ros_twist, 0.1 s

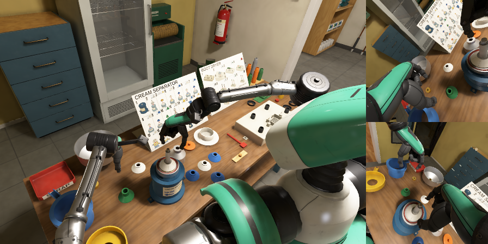R 455 198 1005, -15 13 -98, 65 76 0, 37, tips 15 11 124, 15 82 126, 6 44 74, -10 41 64, -22 41 58. L 458 394 979, 0 0 -100, -99 14 0, 36, tips 15 -11 125, 15 -82 125, 6 -43 74, -10 -40 66, -22 -39 60. Camera -80 401 1586, 70 -31 -64, -36 -93 6

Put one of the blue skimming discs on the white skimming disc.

right_twist: {linear: {x: 0.041, y: -0.145, z: -0.180}, angular: {x: 0.00, y: 0.00, z: 0.00}}
right_gripper: {position: 0.037}
right_thumb: {thumb_x: 0.000, thumb_y: 0.000, thumb_z: 0.000}
right_index: {index_x: 0.000, index_y: 0.000, index_z: 0.000}
right_middle: {middle_x: 0.000, middle_y: 0.000, middle_z: 0.000}
right_ring: {ring_x: 0.002, ring_y: -0.010, ring_z: 0.001}
right_little: {little_x: 0.000, little_y: 0.000, little_z: 0.000}
left_twist: {linear: {x: 0.001, y: 0.000, z: 0.000}, angular: {x: 0.00, y: 0.00, z: 0.00}}
left_gripper: {position: 0.037}
left_thumb: {thumb_x: 0.000, thumb_y: 0.000, thumb_z: 0.000}
left_index: {index_x: 0.000, index_y: 0.000, index_z: 0.000}
left_middle: {middle_x: 0.000, middle_y: 0.000, middle_z: 0.000}
left_ring: {ring_x: 0.000, ring_y: 0.000, ring_z: 0.000}
left_little: {little_x: 0.000, little_y: 0.000, little_z: 0.000}
